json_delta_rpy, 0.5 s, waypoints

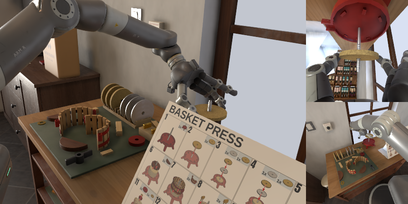R 727 214 973, 33 -69 -64, 91 42 0, 105, tips 0 -61 176, 30 126 156, 0 68 178, -30 126 156. Base. Camera 345 -508 1316, 25 89 -38, 97 -26 3

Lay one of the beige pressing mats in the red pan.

{"arm": {"position": {"x": -0.2, "y": -0.4, "z": -82.4}, "rotation": {"roll": 0.1, "pitch": 0.0, "yaw": 0.1}, "grip": 0.60, "thumb": {"thumb_x": 0.0, "thumb_y": 17.9, "thumb_z": -0.7}, "index": {"index_x": 0.0, "index_y": -0.1, "index_z": 0.1}, "middle": {"middle_x": 0.0, "middle_y": -22.8, "middle_z": 0.8}, "ring": {"ring_x": 0.0, "ring_y": -0.1, "ring_z": 0.1}}}
